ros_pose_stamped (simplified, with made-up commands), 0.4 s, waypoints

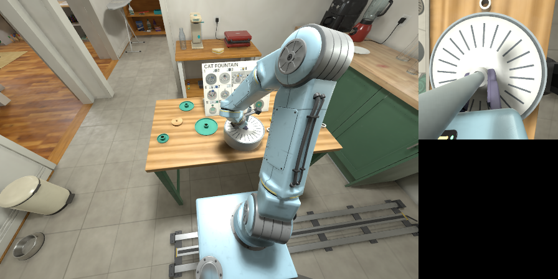R 477 -73 949, 15 -56 -82, -97 -26 0, 27. Base. Camera 14 175 1490, 60 -7 -80, -12 -99 0
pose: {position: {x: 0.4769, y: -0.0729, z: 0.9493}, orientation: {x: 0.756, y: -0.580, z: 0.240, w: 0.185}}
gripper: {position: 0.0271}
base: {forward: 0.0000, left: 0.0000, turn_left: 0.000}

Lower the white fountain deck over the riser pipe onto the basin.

pose: {position: {x: 0.4771, y: -0.0728, z: 0.9419}, orientation: {x: 0.756, y: -0.581, z: 0.239, w: 0.181}}
gripper: {position: 0.0192}
base: {forward: 0.0000, left: -0.0006, turn_left: 0.000}
